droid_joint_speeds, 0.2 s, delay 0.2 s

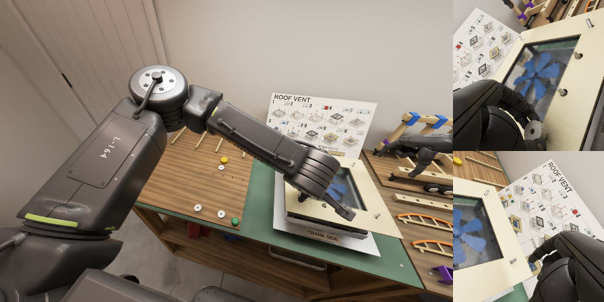R joints 119 73 -112 93 110 -60 -19, 537 -364 228, 0 0 -100, 82 57 0, 46, tips 13 -1 105, 13 79 105, 5 36 62, -8 34 55, -18 33 50. L joints 109 5 -103 112 65 -67 86, 410 -130 162, 1 2 -100, -87 50 1, 18, tips 13 -23 104, 20 -53 105, 5 -54 105, -8 -35 47, -18 -35 43. Torso joints 726. Base. Camera 134 19 542, 71 19 -68, 26 -97 0

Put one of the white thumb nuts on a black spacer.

[0.00, 0.00, 0.00, 0.00, 0.00, 0.00, 0.00, 0.43, 0.000, 0.000, 0.000, 0.000, 0.000, 0.000, 0.000, 0.000, 0.000, 0.000, 0.000, 0.000, 0.000, 0.000, 0.000, -0.02, 0.00, -0.01, 0.00, -0.02, 0.00, 0.01, 0.96, 0.000, 0.000, 0.000, 0.000, 0.000, 0.000, 0.000, 0.000, 0.000, 0.000, 0.000, 0.000, 0.000, 0.000, 0.000, 0.000, 0.000, 0.000, 0.00]
